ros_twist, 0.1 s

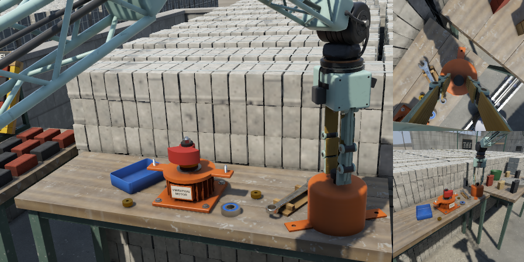R 973 -459 941, 0 0 -100, -87 -49 0, 52. Camera -12 -505 1402, 87 35 -34, 35 -93 -7

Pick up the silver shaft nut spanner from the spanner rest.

twist: {linear: {x: 0.003, y: 0.008, z: 0.079}, angular: {x: 0.00, y: 0.01, z: -0.61}}
gripper: {position: 0.052}
